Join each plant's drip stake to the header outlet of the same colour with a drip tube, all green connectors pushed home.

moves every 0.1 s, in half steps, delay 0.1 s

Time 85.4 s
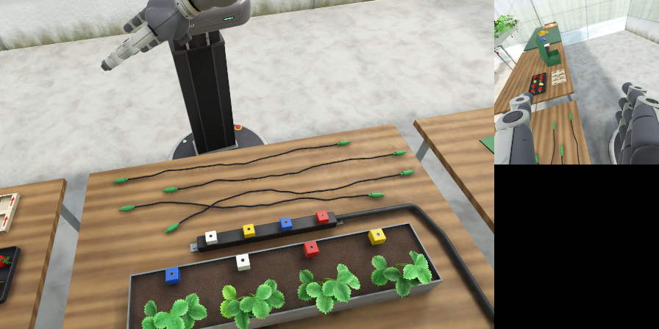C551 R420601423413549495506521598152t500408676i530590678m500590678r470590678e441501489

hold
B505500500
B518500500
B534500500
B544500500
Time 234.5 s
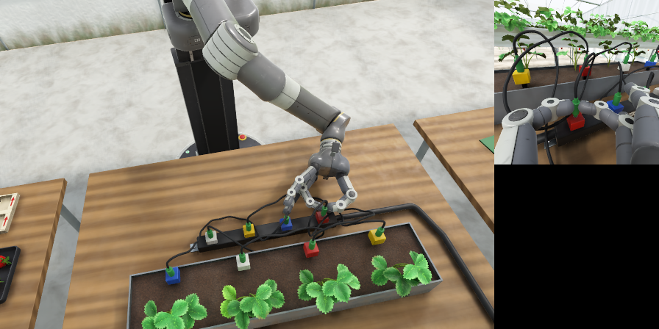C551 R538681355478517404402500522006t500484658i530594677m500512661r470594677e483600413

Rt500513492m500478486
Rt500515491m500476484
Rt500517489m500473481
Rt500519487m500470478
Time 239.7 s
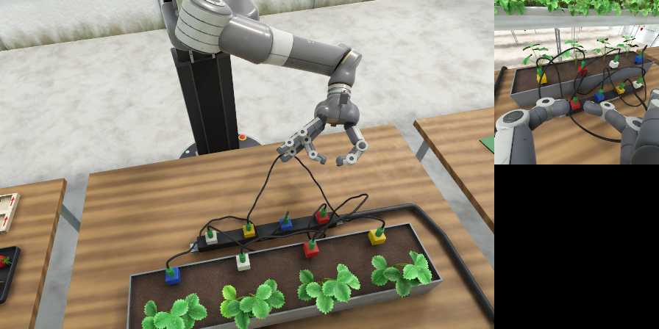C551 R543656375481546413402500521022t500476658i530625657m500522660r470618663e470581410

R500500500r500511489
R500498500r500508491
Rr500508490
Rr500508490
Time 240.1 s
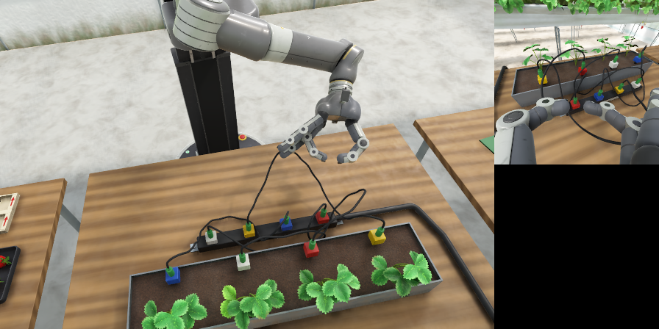C551 R543655375481547414402500521022t500476658i530625657m500522660r470622659e470580410

Rr500508490
Rr500507490
Rr500507490
Rr500508489
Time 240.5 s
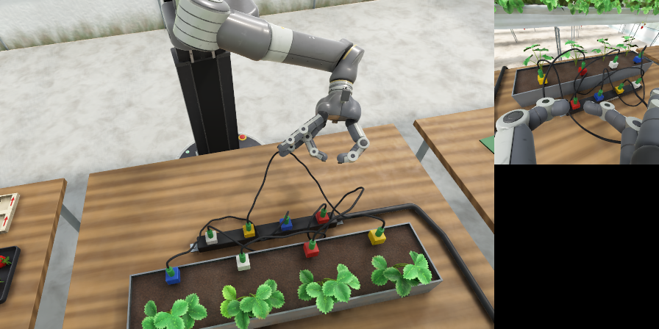C551 R543655375481547414402500521022t500476658i530625657m500522660r470625656e470580410

Rr500508488
Rr500508488
Rr500507489
Rr500507490
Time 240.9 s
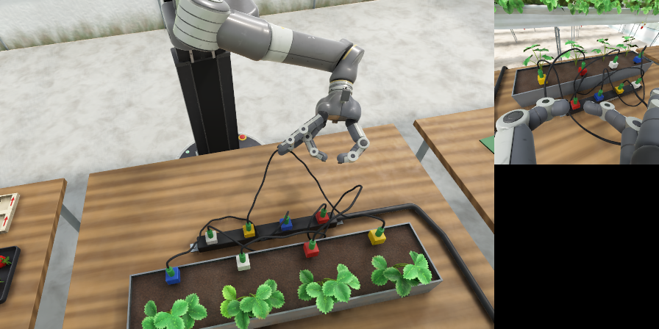C551 R543655375481547414402500521022t500476658i530625657m500522660r470629652e470580410

Rr500506490
Rr500506491
Rt500499500m500501500r500505491
R505496490t500490500m500509500r500505492
R516492473t500485504m500518507r500505492
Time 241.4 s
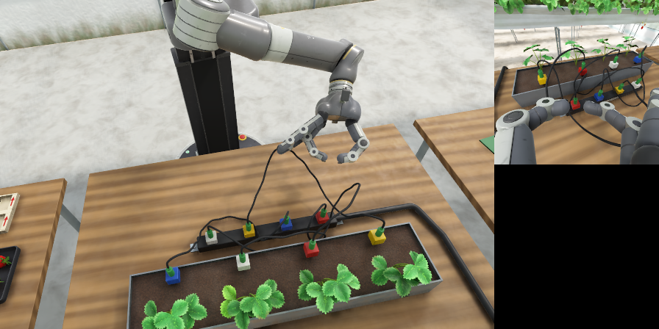C551 R543655375481547414402500521022t500476658i530625657m500522660r470631650e470580410

R524480464t500484509m500517509r500504492e506508500
R527464461t500489508r500504492e503504500
R524446466506500498500r500504493e496484501
R518428474513500497500r500499500e486468502
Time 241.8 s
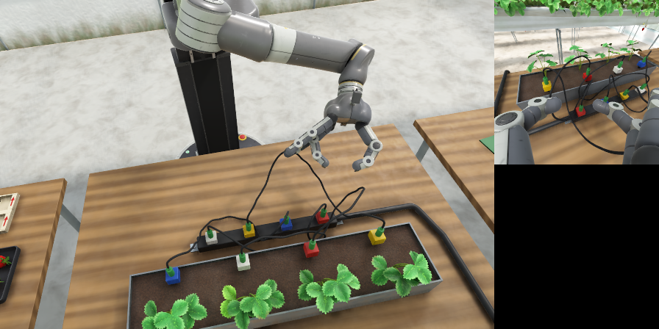C551 R548651368481547414402500522056t500460665i530625657m500540668r470632649e471581410

R511412485520500496500r500494506e476458502
R508400493526500493500r500494506e471454504
R503406500523500493500e473454505
R501424504519500494500t500499499e480458507
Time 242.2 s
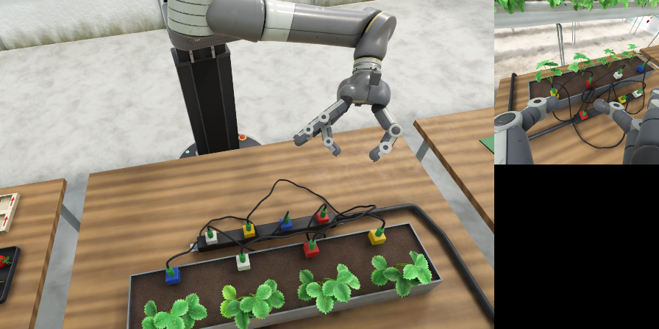C551 R551632364482560422403500522059t500458667i530625657m500540669r470624658e466572410

R500452503511500498500t500499500r500502498e488474505
R501480502504500499500r500504496
hold
hold
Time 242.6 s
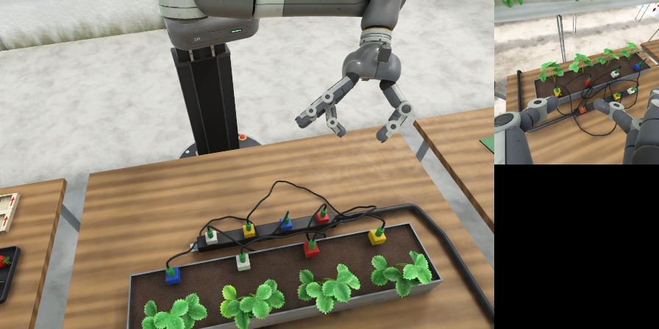C551 R551621365484567428402500522060t500457667i530625657m500540669r470622660e464566411

Rr500503497
hold
hold
hold
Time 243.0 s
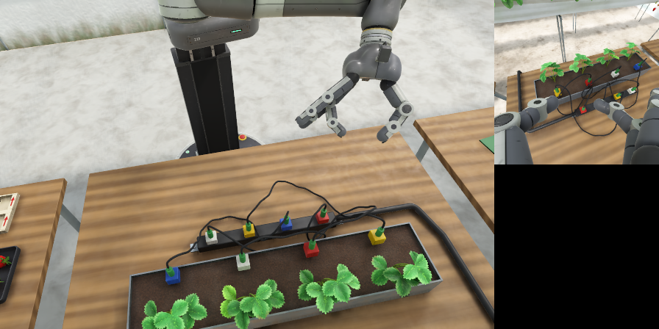C551 R551621365484567428402500522060t500457667i530625657m500540669r470621660e464566411

hold
Rr500503497
hold
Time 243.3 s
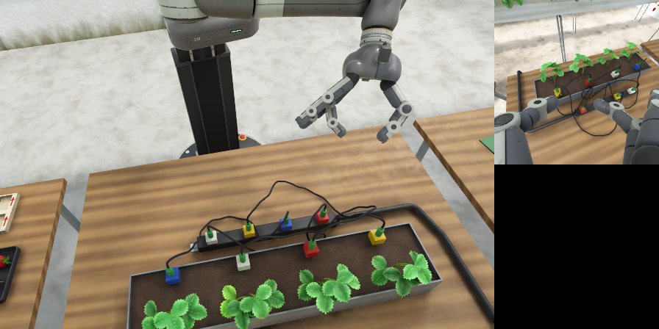C551 R551621365484567428402500522060t500457667i530625657m500540669r470621660e464566411

hold
Rr500503497
hold
hold
Rr500503497
hold
Rr500503497
Rr500507494
hold
Rr500508493
Rr500503497
done
